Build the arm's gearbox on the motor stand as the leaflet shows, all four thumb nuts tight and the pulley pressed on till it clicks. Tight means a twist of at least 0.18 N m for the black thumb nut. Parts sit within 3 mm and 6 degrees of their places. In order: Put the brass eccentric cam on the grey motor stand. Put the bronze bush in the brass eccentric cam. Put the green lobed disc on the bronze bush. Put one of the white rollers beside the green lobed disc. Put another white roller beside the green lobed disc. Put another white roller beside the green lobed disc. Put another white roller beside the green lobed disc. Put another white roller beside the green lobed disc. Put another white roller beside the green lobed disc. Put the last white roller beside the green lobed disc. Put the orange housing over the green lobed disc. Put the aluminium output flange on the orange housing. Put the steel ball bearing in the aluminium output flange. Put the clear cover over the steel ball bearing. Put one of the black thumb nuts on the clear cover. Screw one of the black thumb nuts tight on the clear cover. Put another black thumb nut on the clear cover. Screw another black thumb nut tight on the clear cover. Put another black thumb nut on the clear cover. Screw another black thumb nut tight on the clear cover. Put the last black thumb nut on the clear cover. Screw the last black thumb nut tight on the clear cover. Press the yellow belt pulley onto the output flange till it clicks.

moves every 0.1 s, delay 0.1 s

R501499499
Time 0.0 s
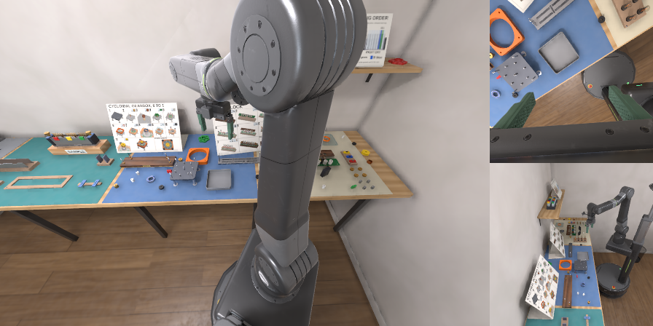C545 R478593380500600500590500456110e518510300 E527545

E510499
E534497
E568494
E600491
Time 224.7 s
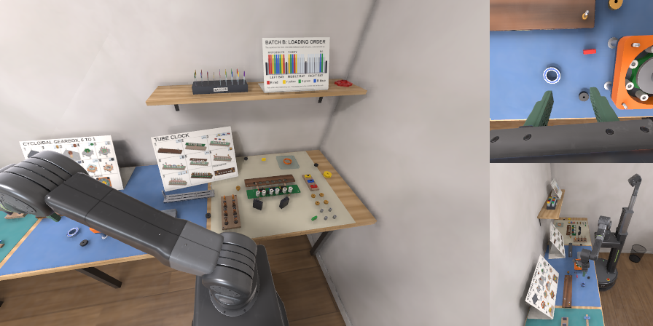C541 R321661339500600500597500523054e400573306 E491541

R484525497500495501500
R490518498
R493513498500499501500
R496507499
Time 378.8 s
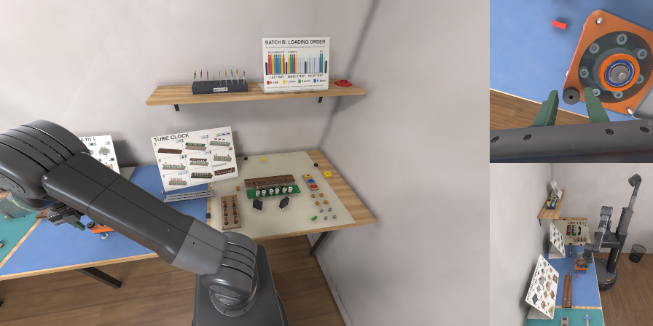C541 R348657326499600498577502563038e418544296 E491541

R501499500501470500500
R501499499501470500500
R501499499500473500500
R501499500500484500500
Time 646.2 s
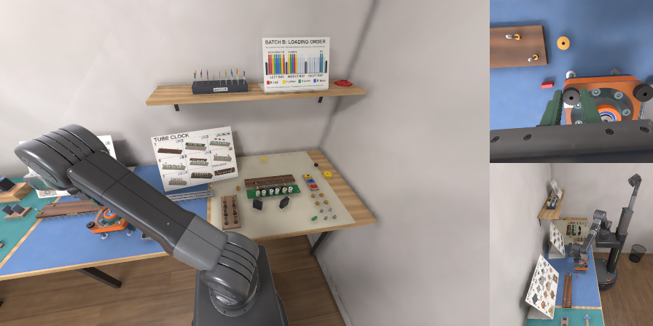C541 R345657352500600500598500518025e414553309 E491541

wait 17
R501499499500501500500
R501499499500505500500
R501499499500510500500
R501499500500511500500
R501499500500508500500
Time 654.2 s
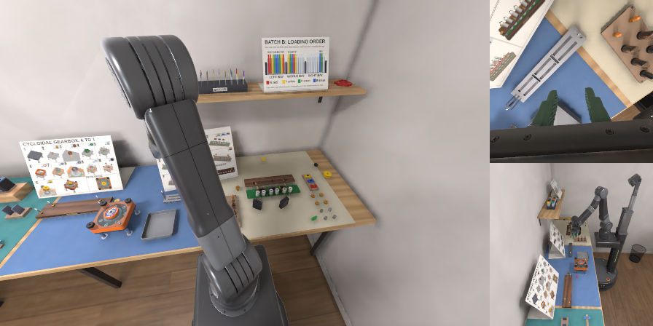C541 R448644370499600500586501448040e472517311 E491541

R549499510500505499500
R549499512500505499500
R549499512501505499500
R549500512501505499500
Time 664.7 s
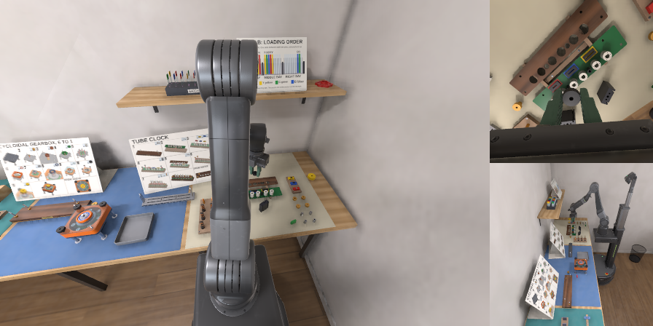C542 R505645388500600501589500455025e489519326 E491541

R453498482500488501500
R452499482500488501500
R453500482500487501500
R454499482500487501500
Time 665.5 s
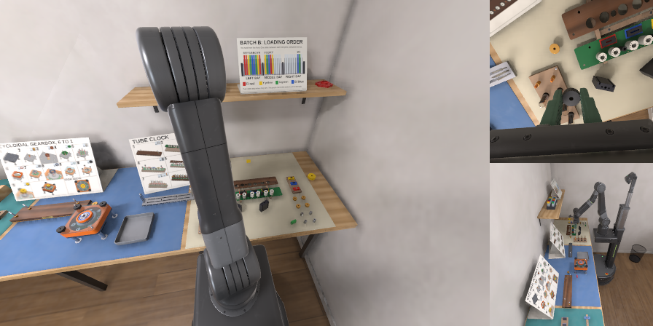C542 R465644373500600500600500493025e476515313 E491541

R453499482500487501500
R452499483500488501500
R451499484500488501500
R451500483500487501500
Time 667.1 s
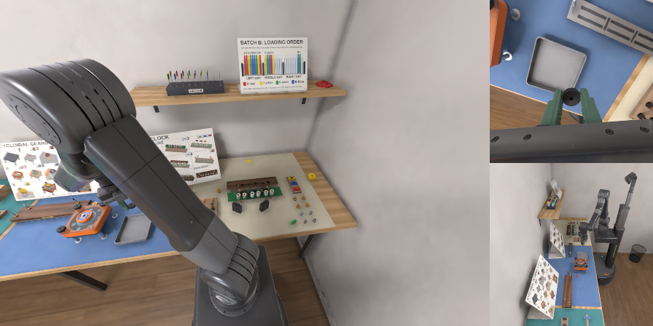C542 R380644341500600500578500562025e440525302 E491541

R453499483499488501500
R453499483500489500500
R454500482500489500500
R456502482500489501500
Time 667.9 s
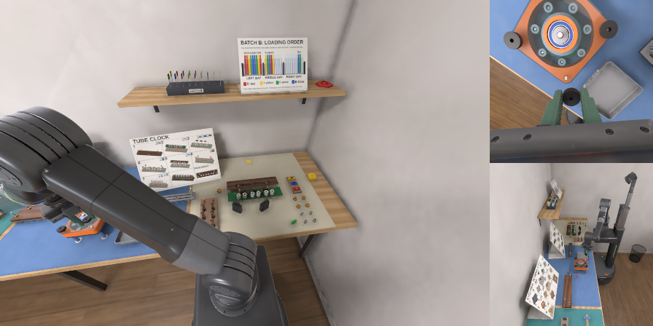C542 R346649329500600500560500580025e418540298 E491541

R495507500
hold
hold
hold
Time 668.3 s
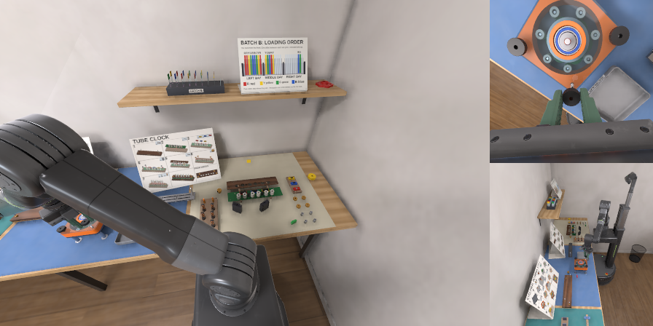C542 R345651329499600500560501580025e417541298 E491541

hold
R502500500
R503500501
hold
R501499500
hold
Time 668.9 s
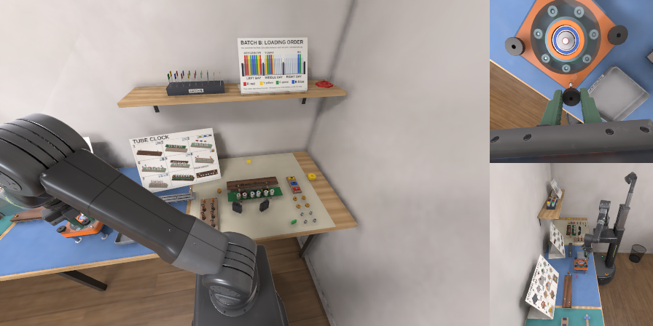C542 R345651329499600500560501580025e417541299 E491541

hold
R501500500
R500502500
R500504500
R500505500
R500505501
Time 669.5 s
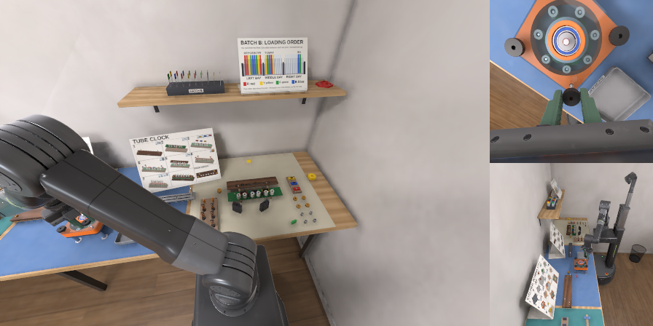C542 R344653329499600500560501580025e416542299 E491541

R500505501
R501505500
R501503499
hold
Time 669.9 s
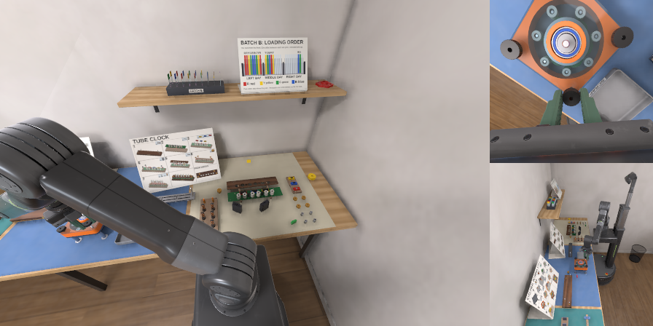C542 R344655329499600500560501580025e415543299 E491541

hold
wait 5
R501500500
R502501500
R502502500
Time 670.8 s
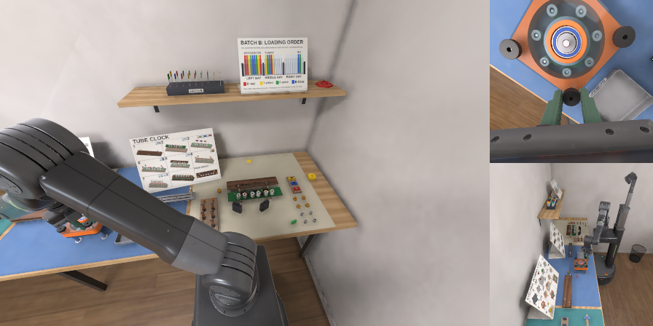C542 R344656329499600500560501580025e415543299 E491541

R501502500
R501502500
R501501500
R501501500
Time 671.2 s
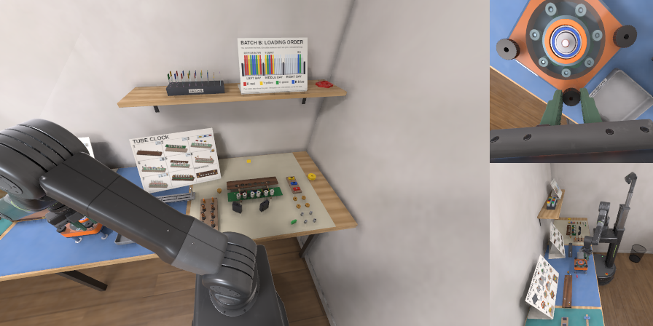C542 R344657329499600500560501580025e414544299 E491541

R501501500
R501502500
hold
R501501500
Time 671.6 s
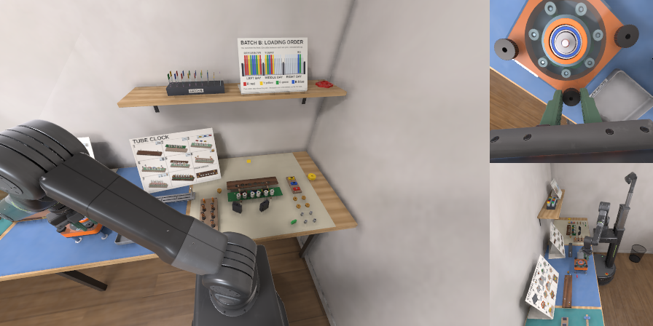C542 R344658329499600500560501580025e414544299 E491541

R501502500
hold
R501499500
hold
hold
hold
hold
hold
R501499500500500500504
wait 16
R501499500500501500500
R501499500500507500500
R501499500500513500500
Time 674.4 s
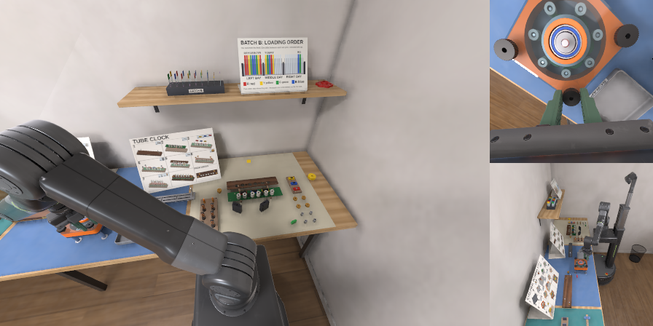C542 R344658329499600500564501577025e414544299 E491541

R501499500500515500500
R501499500500515500500
R501499500500515500500
R501499500500515500500
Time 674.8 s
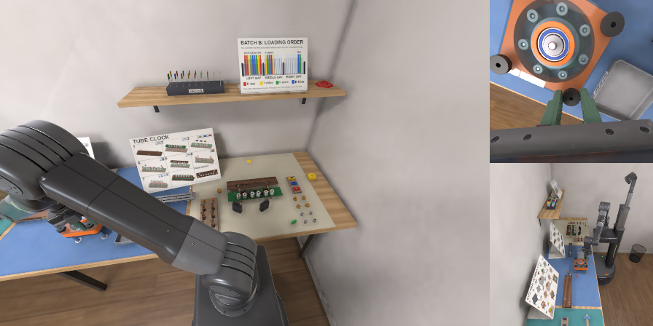C542 R344658329499600500580501560025e414544299 E491541

R501499500500515500500
R501499500500515500500
R501499500500515500500
R501499500500515500500
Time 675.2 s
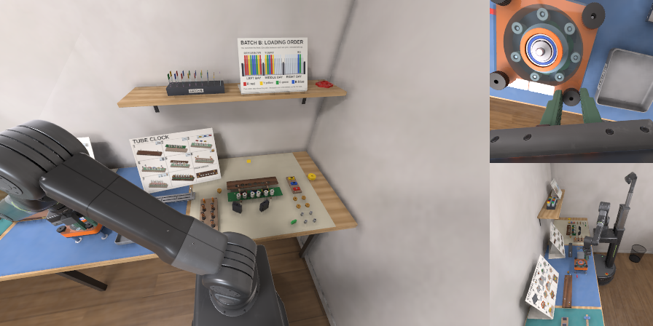C542 R345658329499600500591501541025e414544299 E491541

R501499500500515500500
R501499500500515500500
R501499500500515500500
R501499500500515500500
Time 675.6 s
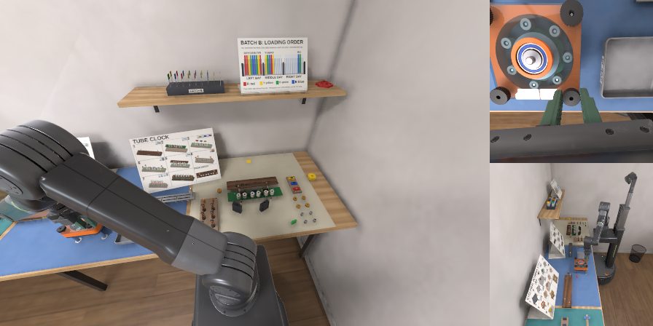C542 R345658329499600500598501518025e414544299 E491541

R501499500500515500500
R501499500500515500500
R501499500500515500500
R501499500500514500500
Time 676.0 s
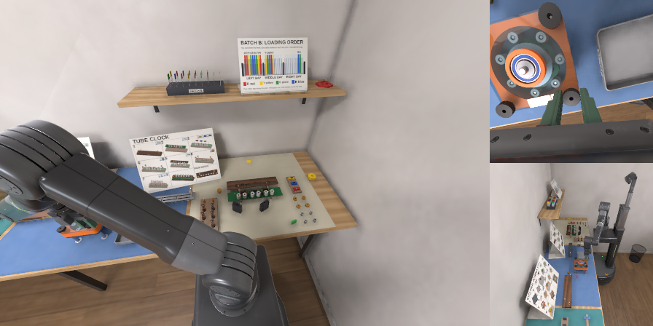C542 R345658329499600500600501495025e414544299 E491541

R501499500500508500500
hold
hold
R501499500500503500500
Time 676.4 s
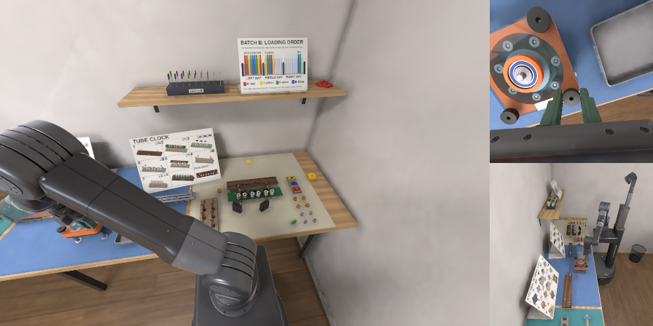C542 R345658329499600500599501488025e414544299 E491541

R501499500500514500500
R501499500500525500500
R501499500500530500500
R501499500500531500500
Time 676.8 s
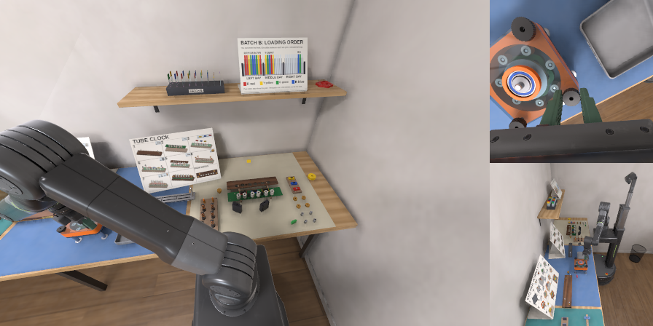C542 R345658329499600500590501457025e414544299 E491541

R501499500500530500500
R501499500500530500500
R501499500500530500500
R501499500500530500500
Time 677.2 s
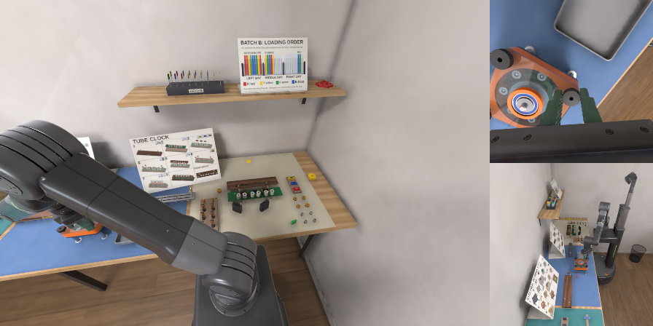C542 R345658329500600501566501425025e414544299 E491541

R501499500500528500500
R501499500500517500500
hold
hold
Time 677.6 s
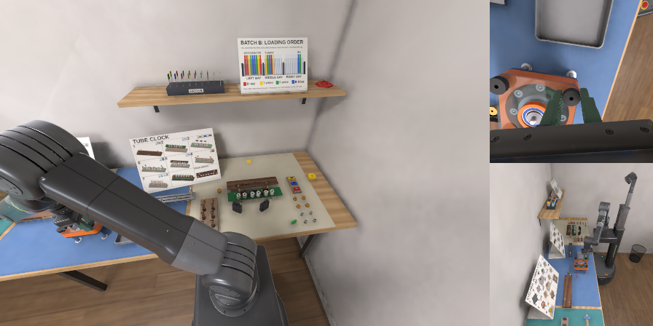C542 R345658329500600501539501408025e414544299 E491541

R501499500500500500515
hold
hold
hold
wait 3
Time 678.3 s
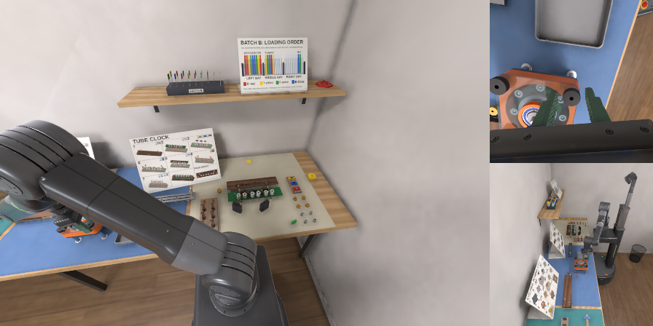C542 R345658329500600501539501408040e414544299 E491541

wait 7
R501499500500497500500
R501499500500486500500
R501500500500475500500
R501500499500470500500
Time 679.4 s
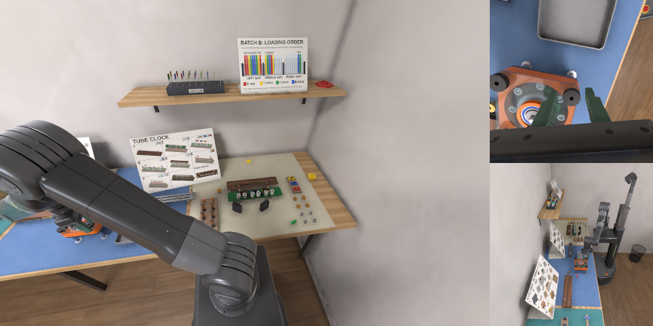C542 R345658329500600501552501415040e414544299 E491541

R501499499500470500500
R501499500500470501500
R501499500500470501500
R501499500500470500500
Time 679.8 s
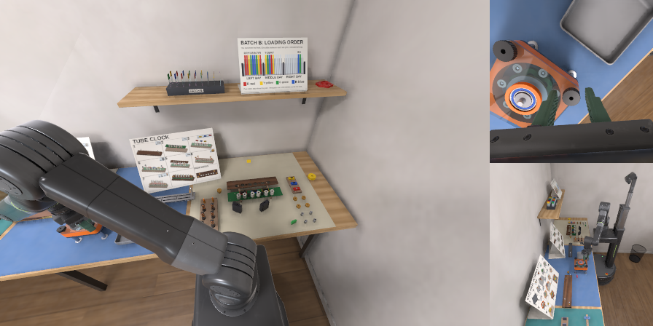C542 R345658329499600501585501447040e414544299 E491541

R501499500500469500500
R501499500500469500500
R501499500500470500500
R501499499500470500500
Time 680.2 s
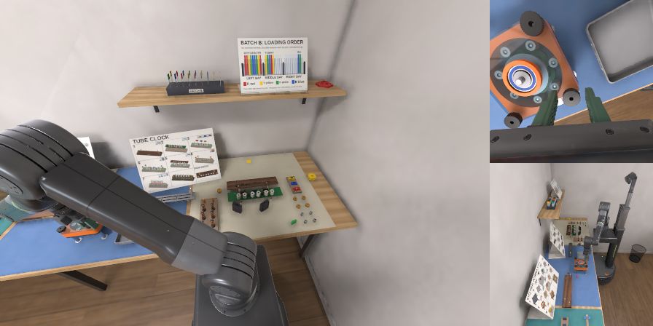C542 R345658329499600500600501491040e414544299 E491541

R501500499500470500500
R501500500500470500500
R501499500500470500500
R501499500500470500500
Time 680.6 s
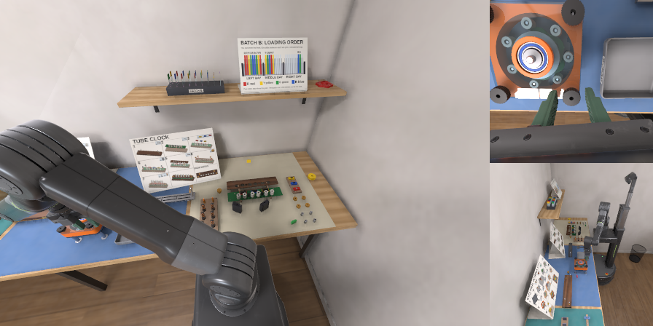C542 R344658329499600500593501536040e414544299 E491541

R501499500500470500500
R501499500500470500500
R501499500500469500500
R501499500500469500500
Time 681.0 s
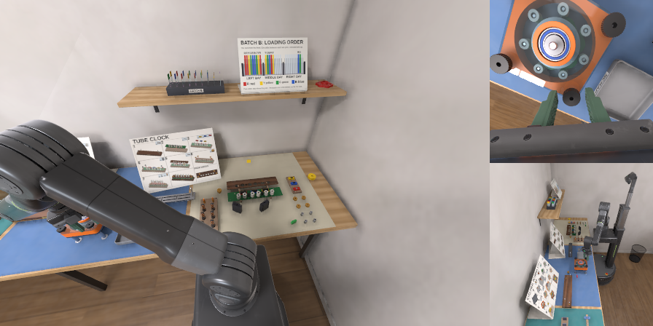C542 R344658329499600499567501574040e414544299 E491541

R501500500500470500500
R501500500500470500500
R501499500500470500500
R501499500500470501500
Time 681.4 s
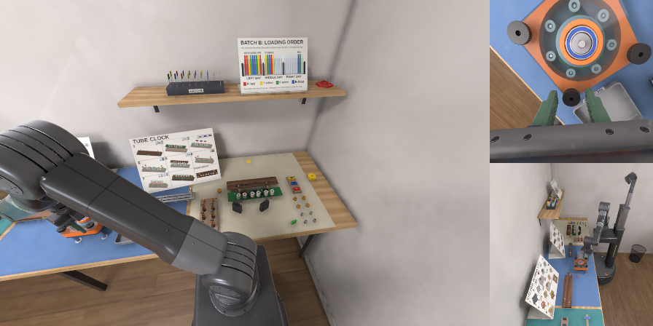C542 R344658329500600499526501596040e414544299 E491541

R501499500500470501500
R501499500501470500500
R501499500501470500500
R501500499500472500500
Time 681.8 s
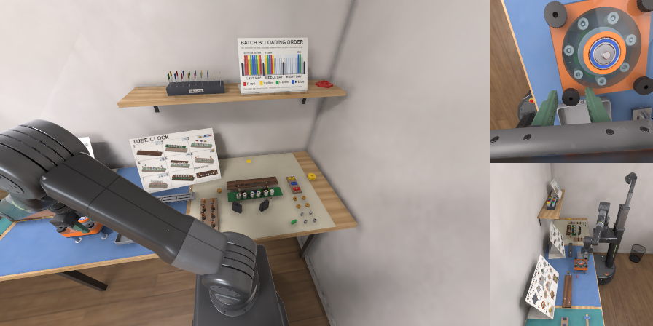C542 R344658329500600499481500598040e414544299 E491541

R501499499500484500500
R501499500500495500500
hold
hold
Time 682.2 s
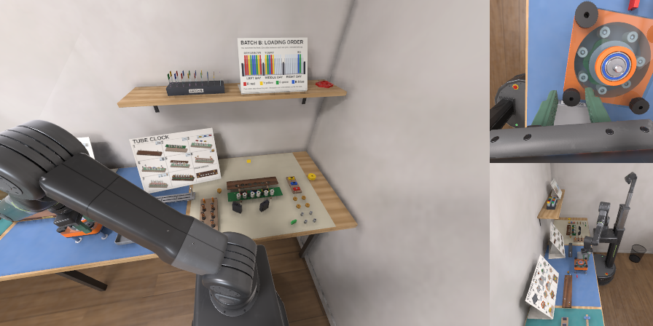C542 R344658329500600499461501592040e414544299 E491541

hold
R501499499
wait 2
R501500500500500500493
hold
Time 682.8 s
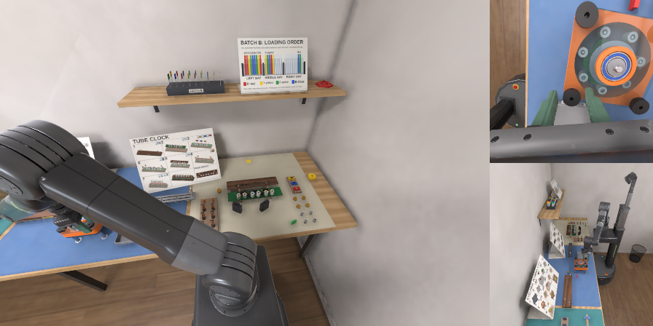C542 R344658329500600499461501592040e414544299 E491541

hold
hold
R501499500500500500493
hold
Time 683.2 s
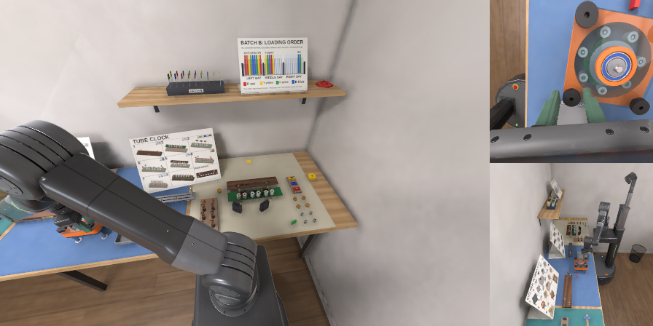C542 R344658329500600499461501592026e414544299 E491541

R501499500500500500493
hold
R501499499500500500493
R501499499500500500504
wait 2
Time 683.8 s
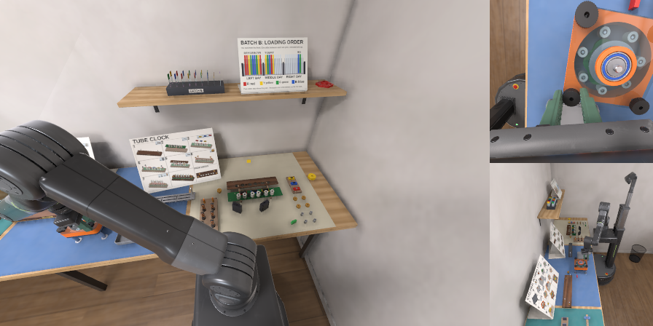C542 R344658329500600499461501592025e414544299 E491541

R501499500
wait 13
R501499500500504500500
R501499500500518500500
R501499500500533500500
R501499500500539500500
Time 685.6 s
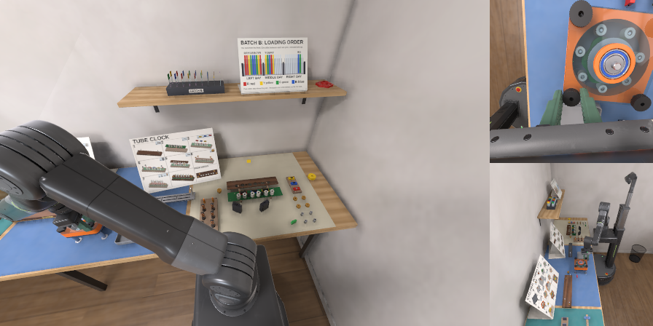C542 R344658329500600499479501598025e414544299 E491541

R501499500500539500500
R501499500500539500500
R501499500500539500500
R501499500500539500500
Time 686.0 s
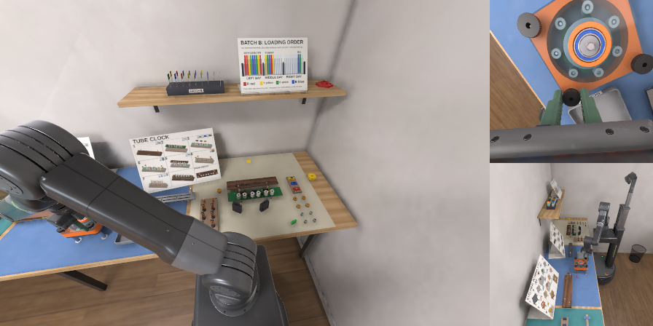C542 R344658329500600499538501593025e414544299 E491541

R501499500500539500500
R501499500500539500500
R501499500500539500500
R501499500500539500500
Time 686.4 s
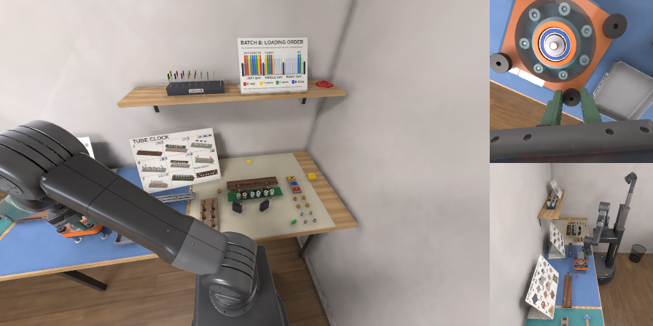C542 R344658329499600499583501555025e414544299 E491541

R501499500500539500500
R501499500500539500500
R501499500500539500500
R501499500500539500500
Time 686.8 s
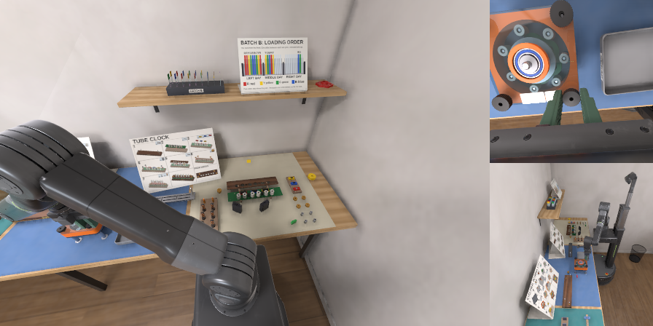C542 R345658329499600500600501499025e414544299 E491541

R501499500500539500500
R501499500500539500500
R501499500500539500500
R501499500500539500500
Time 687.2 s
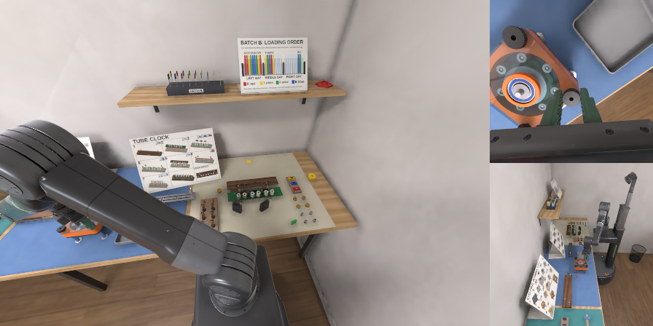C542 R345658329499600500582501443025e414544299 E491541

R501499499500539500500
R501499499500536500500
R501499500500521500500
hold
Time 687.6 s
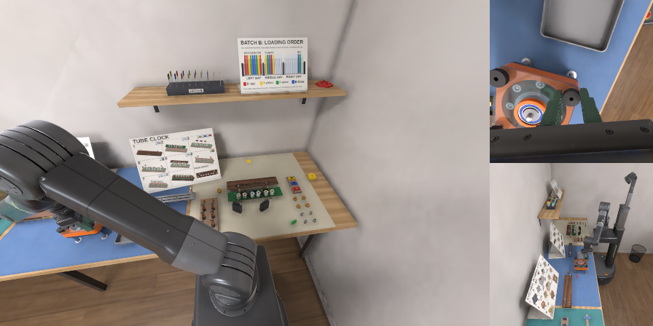C542 R345658329500600501541501409025e414544299 E491541

R501499500500501500500
hold
hold
R501499500500500500515
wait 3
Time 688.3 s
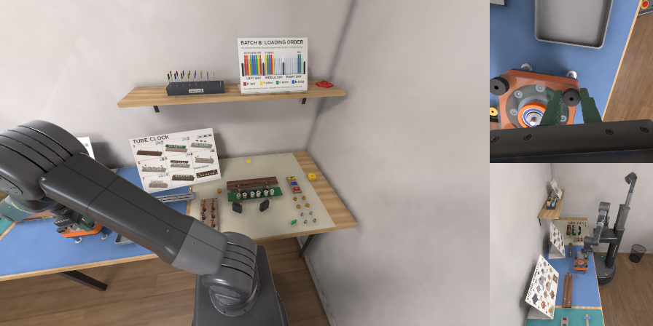C542 R345658329500600501539501408025e414544299 E491541

hold
hold
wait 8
R501499500500497500500
R501499500500486500500
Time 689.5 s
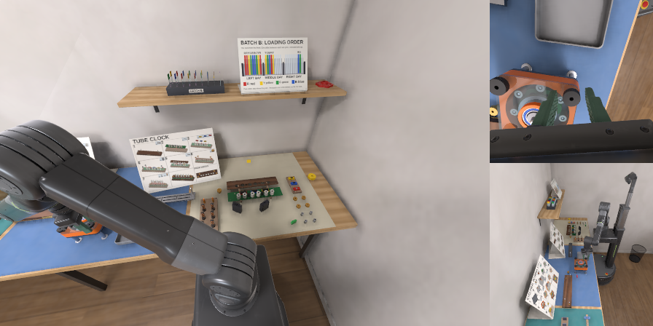C542 R345658329500600501539501408040e414544299 E491541

R501500500500475500500
R501500499500470500500
R501499499500470500500
R501499500500470501500
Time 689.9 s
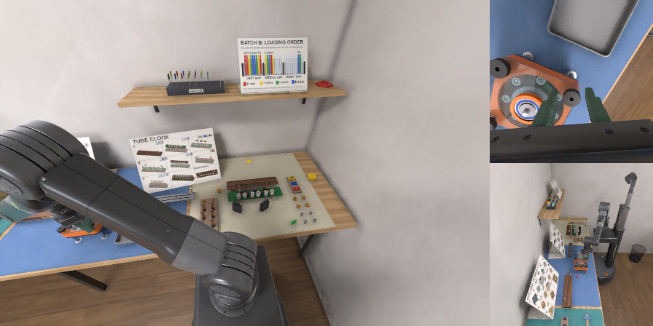C542 R345658329500600501570501429040e414544299 E491541

R501499500500470500500
R501499500500470500500
R500499499500469500500
R501499500500469500500
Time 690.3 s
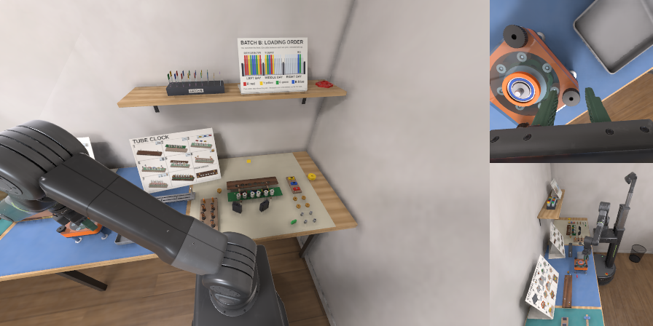C542 R345658329499600500595501468040e414544299 E491541

R501499500500470500500
R501500500500470500500
R501500500500470500500
R501499500500470500500
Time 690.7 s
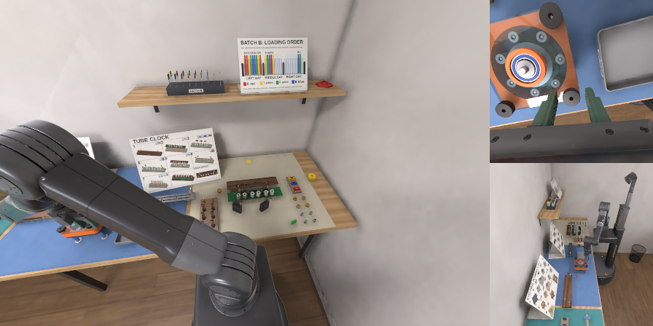C542 R345658329499600500599501514040e414544299 E491541

R501499500500470500500
R501499500500470500500
R501499500500470500500
R501499499500470500500
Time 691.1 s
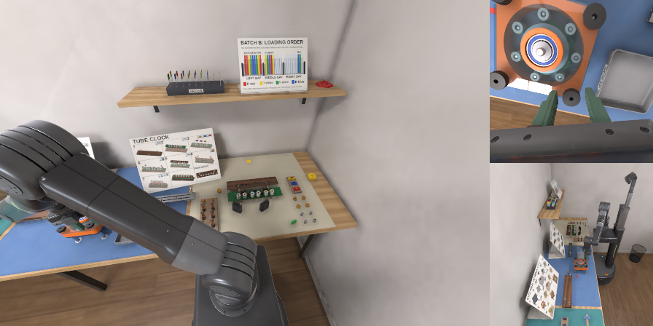C542 R344658329499600500582501557040e414544299 E491541

R501499499500469500500
R501499500500469500500
R501500500500470500500
R501500500500470500500
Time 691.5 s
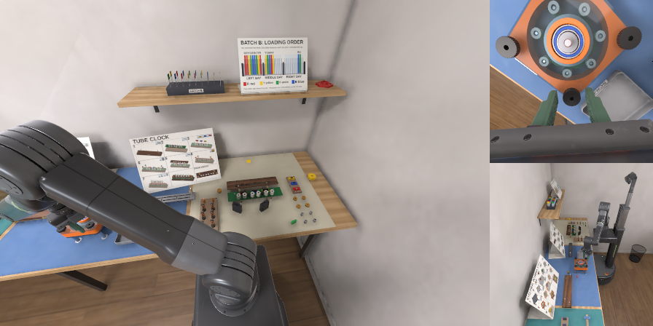C542 R344658329499600499548501588040e414544299 E491541

R501499500500470500500
R501499500500470500500
R501499500500470500500
R501499500500470500500
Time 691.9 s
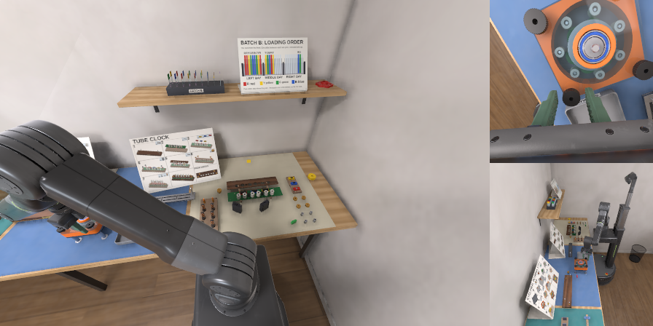C542 R344658329500600499510501600040e414544299 E491541

R502499500500470500500
R502500500500472501500
R501499500500484501500
R501499500500495500500
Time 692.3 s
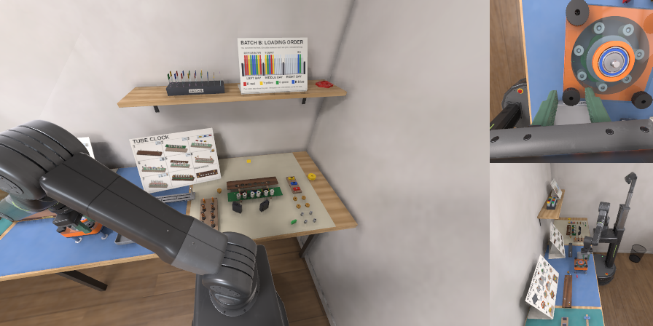C542 R345658329500600499462501593040e414544299 E491541

hold
hold
R500499499
hold
